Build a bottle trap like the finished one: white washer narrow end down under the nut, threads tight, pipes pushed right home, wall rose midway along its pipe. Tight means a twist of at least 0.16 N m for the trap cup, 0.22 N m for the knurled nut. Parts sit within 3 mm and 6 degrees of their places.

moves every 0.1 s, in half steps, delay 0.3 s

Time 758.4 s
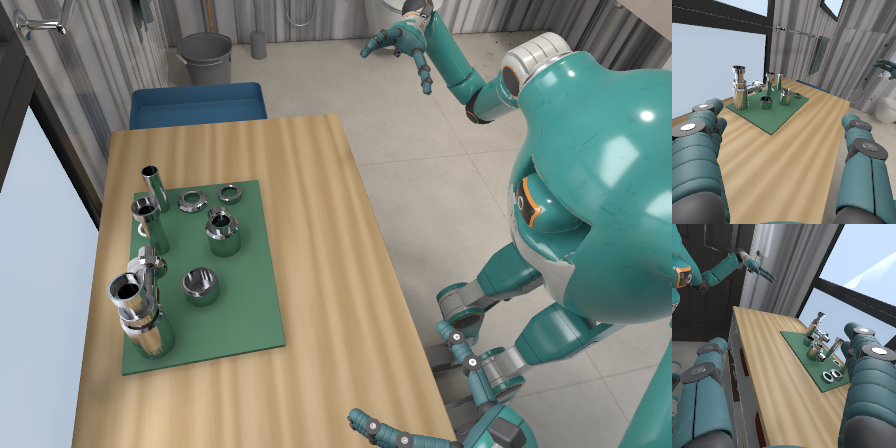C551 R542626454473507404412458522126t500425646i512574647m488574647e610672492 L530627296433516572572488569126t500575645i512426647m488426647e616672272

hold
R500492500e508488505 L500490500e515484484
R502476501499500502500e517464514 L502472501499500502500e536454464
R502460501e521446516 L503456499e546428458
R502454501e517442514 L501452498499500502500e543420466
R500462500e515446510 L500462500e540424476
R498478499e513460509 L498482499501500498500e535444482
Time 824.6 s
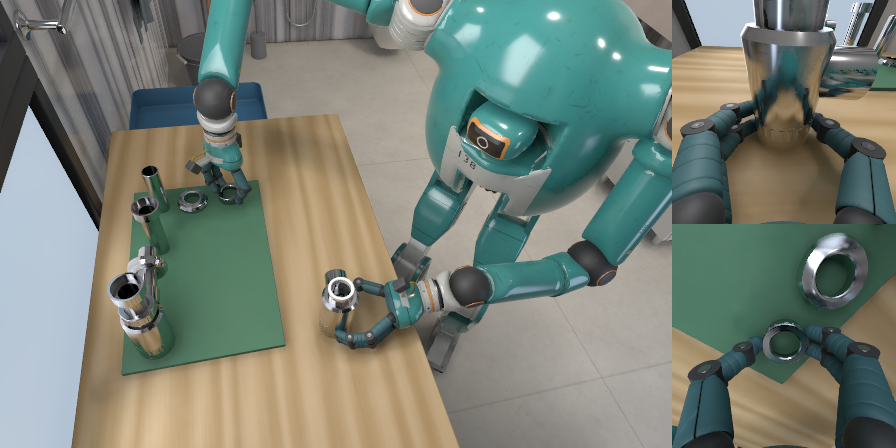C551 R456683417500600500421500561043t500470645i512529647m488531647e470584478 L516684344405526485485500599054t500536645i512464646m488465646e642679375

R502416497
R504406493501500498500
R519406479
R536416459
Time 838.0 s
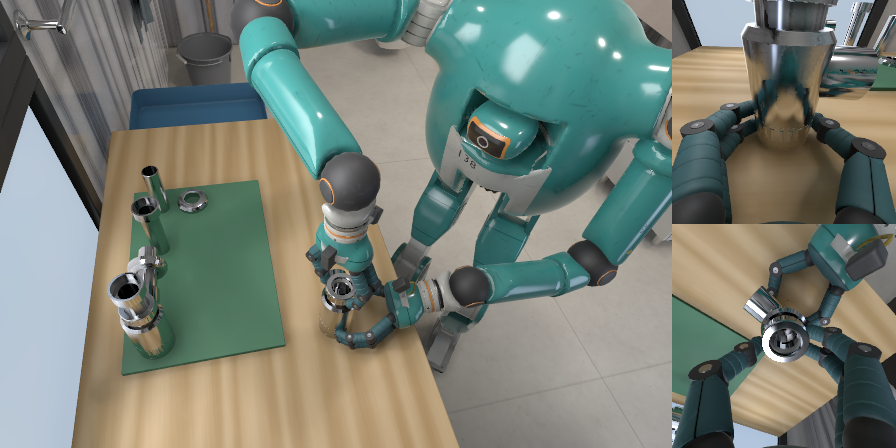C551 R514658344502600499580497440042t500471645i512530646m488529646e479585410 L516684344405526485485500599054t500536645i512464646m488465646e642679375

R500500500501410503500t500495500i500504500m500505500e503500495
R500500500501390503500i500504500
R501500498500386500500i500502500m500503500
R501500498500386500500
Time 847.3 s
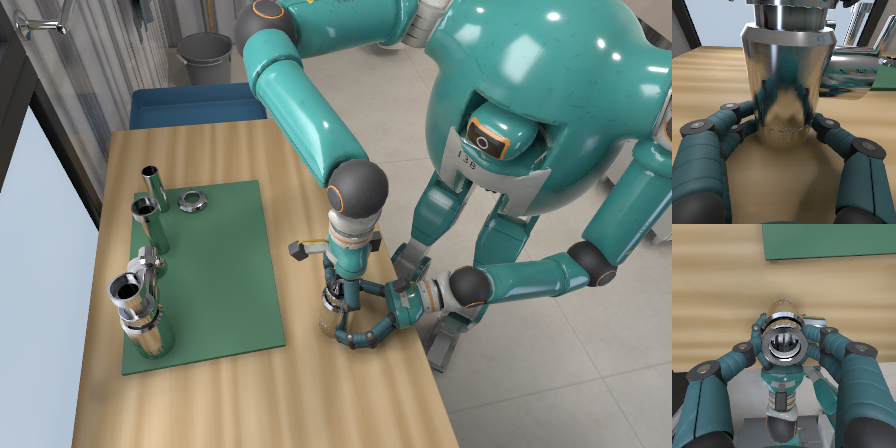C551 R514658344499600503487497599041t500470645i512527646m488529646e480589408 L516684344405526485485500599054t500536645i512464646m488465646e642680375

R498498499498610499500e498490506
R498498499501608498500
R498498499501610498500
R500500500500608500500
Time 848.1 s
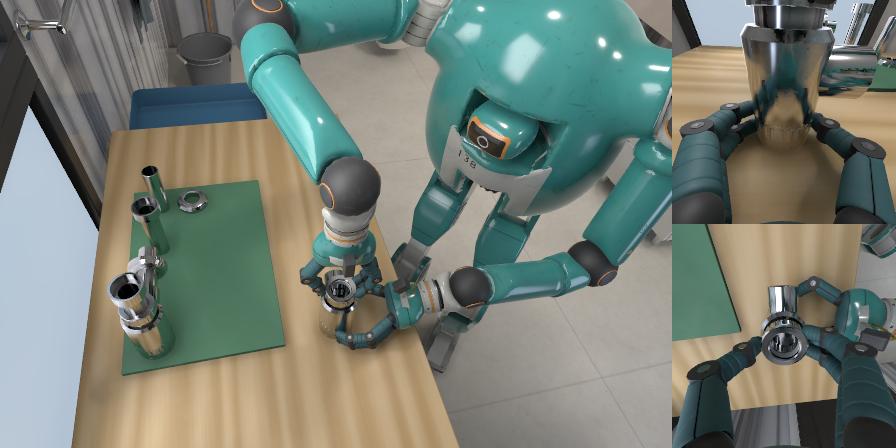C551 R514658344502600501600498504041t500470644i512527646m488529646e480587409 L516684344405526485485499599054t500536645i512464646m488465646e642679375

R498498499500522500500
R498498499500504500500
hold
Rt500527490i500478493m500476493
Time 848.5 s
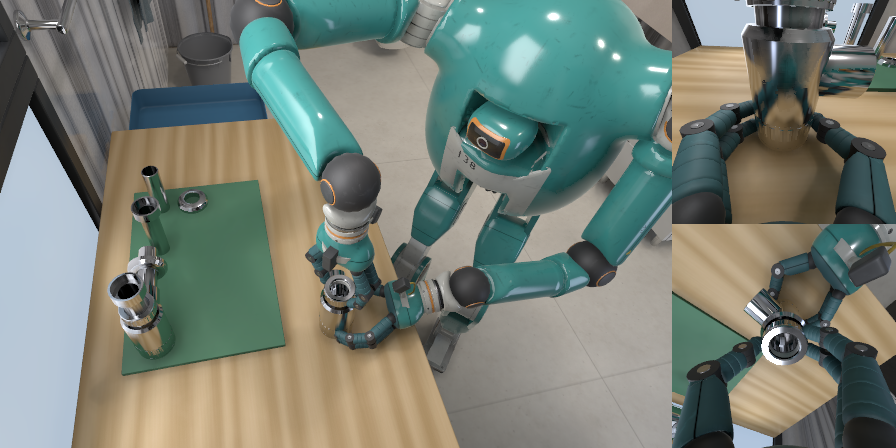C551 R514658344502600499580498441041t500470644i512527646m488529646e479586410 L516684344405526485485499599054t500536645i512464646m488465646e642680375

R500498500500498500500t500510498i500492498m500492498
Rt500499500i500501500m500501500
R498500499500496500500t500498500i500502500m500502500
R498500499500488500500t500497500i500503500m500503500
R498500499499450502500t500497500i500503500m500504500
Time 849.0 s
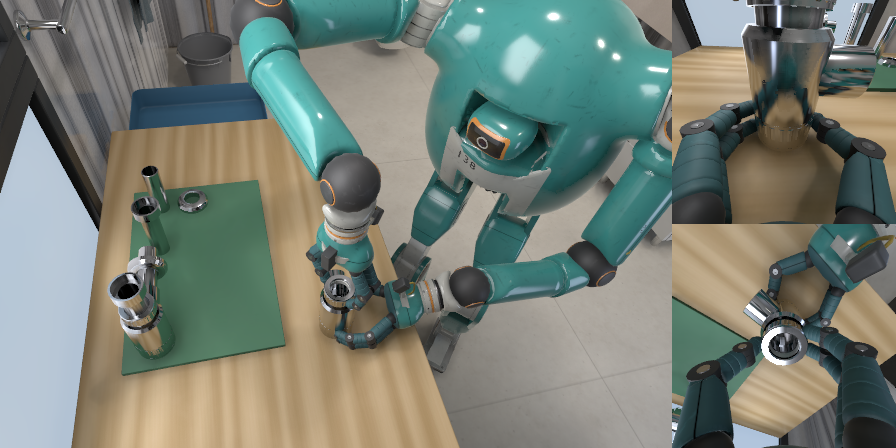C551 R514658344502600499579498439043t500469645i512528646m488530647e479585410 L516684344405526485485500599054t500536645i512464646m488465646e642680375

R500500500499410502500t500496500i500506500m500504500
R500500500500390500500i500506500
R500500500500388500500t500498501e503502495
R500502500499386502500i500501500
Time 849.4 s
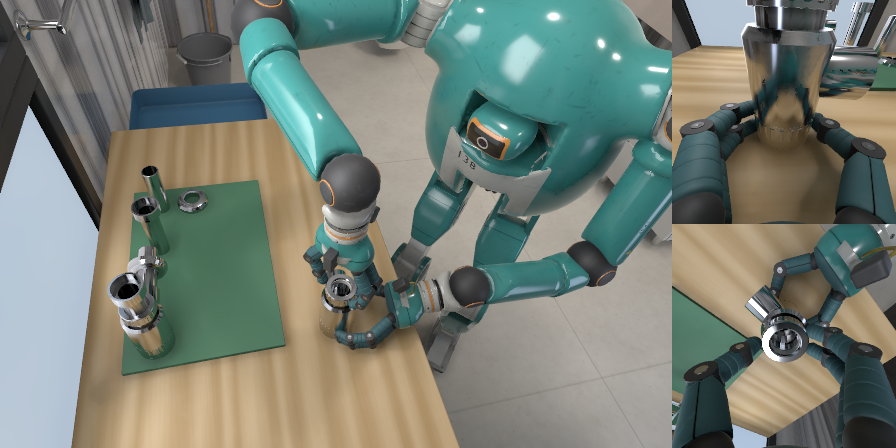C551 R514658344502600500593498462051t500465645i512533647m488534647e479586410 L516684344405526485485500599054t500536645i512464646m488465646e642680375

R501500498499386502500i500499500
R503502499499386502500
R503500499499386502500
R503498499500386500500
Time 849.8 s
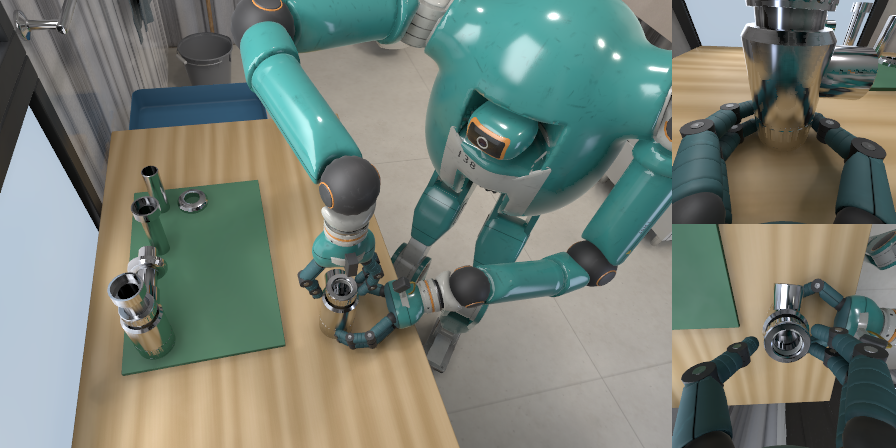C551 R514658344502600502589498545057t500463646i512537647m488535647e480588409 L516684344405526485485500599054t500536645i512464646m488465646e642680375

R500500500500386500500
R500500500499386502500e502498497
R502500501499388502500t500504500i500496500m500496500
R503500499499388502500t500505500i500495500m500495500
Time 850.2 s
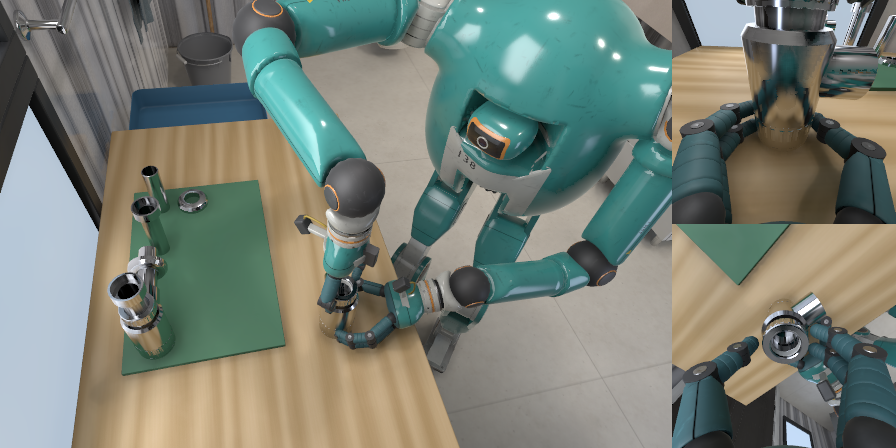C551 R514658344501600503535497594056t500463646i512536647m488535647e480589408 L516684344405526485485500599054t500536645i512464646m488465646e642680375

R502500501499394502500t500505500i500495500m500495500
R500500500500436500500t500505500i500495500m500495500
Rt500502500i500495500m500499500
R500500500500508500500t500500499i500495500
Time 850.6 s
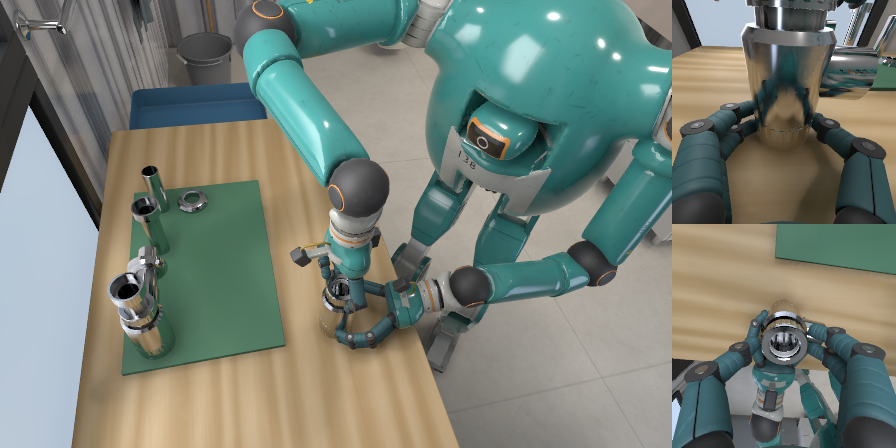C551 R514658344498600502444498583049t500466646i512533647m488532647e480590408 L516684344405526485485500599054t500536645i512464646m488465646e642680375

R500500500500526500500t500502500i500499500m500499500
R500500500500556500500t500517495i500490497m500488497
R500502500500584500500t500530489i500480493m500477493
R498502499501598498500t500538483i500472490m500469489e503492499
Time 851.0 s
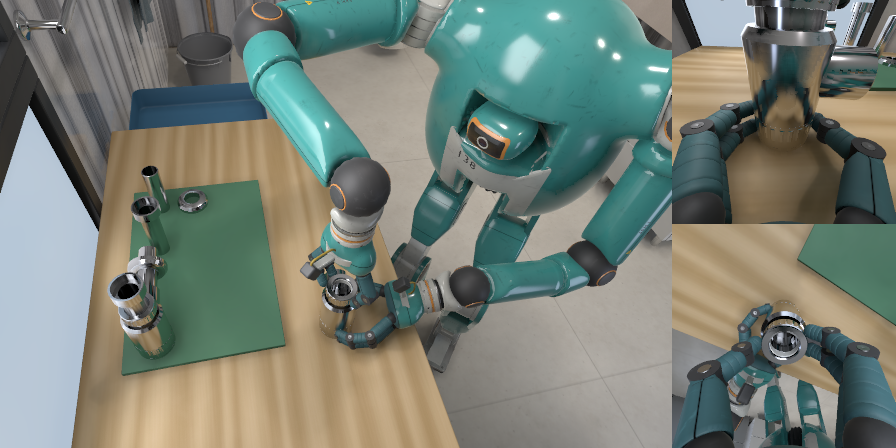C551 R514658344498600501432498573046t500467646i512529647m488531647e480590408 L516684344405526485485500599054t500536645i512464646m488465646e642680375

R498500499501600498500t500536484
R500500500500600500500
R499500502500602500500m500469489
R500500500501600498500
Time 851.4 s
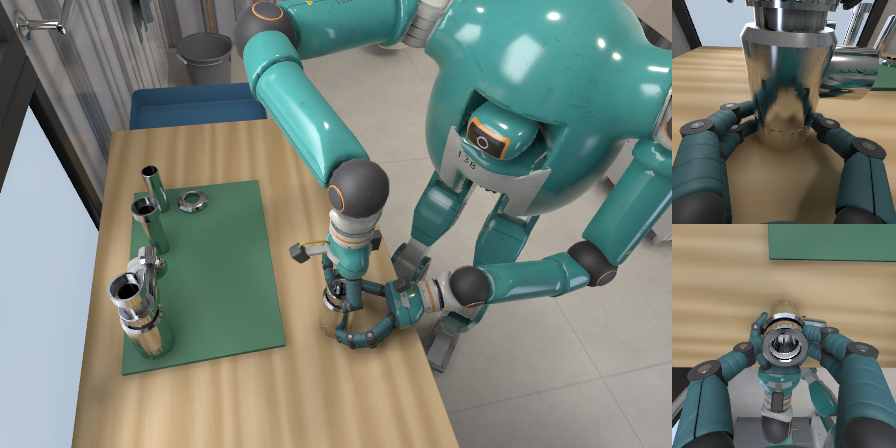C551 R514658344499600503490497599041t500471645i512527646m488530646e481589408 L516684344405526485485500599054t500536645i512464646m488465646e642679375

R498500499501596498500
R498498499500578500500
R500498500500558500500
R501498498500550500500
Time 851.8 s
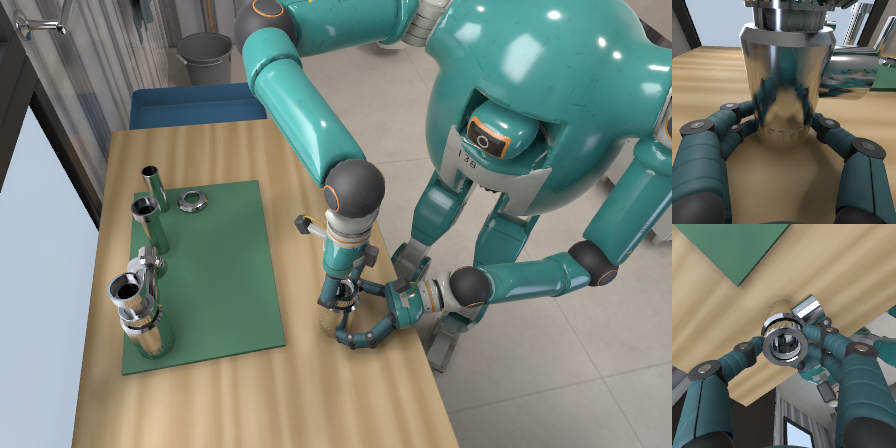C551 R514658344501600503554497584041t500471644i512527646m488530646e480589408 L516684344405526485485499599054t500536645i512464646m488465646e642679375

R499498497498544499500e499490502
R498498499498528499500
hold
hold
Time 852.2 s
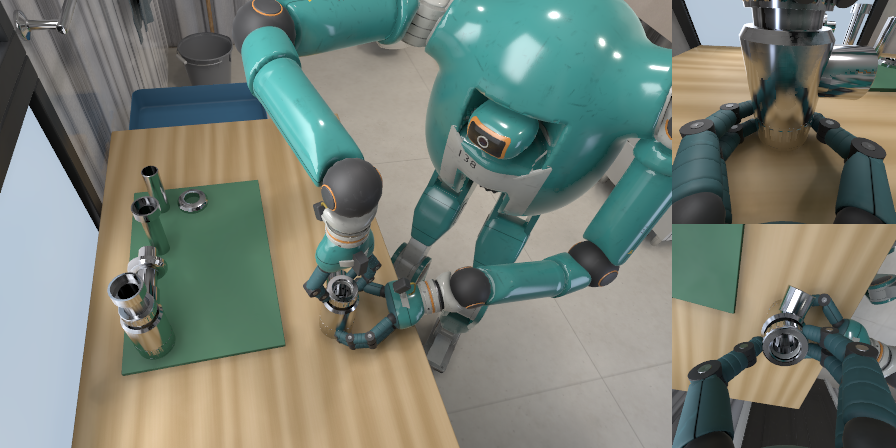C551 R514658344502600502589497546041t500471644i512527646m488531646e480588409 L516684344404526486485499599054t500536645i512464646m488465646e643679374

Rt500527490i500479494m500476493
Rt500510498i500493499m500491499
R499498497500500500500t500499500i500501500m500501500
R499500497500492500500t500498500i500502500m500502500
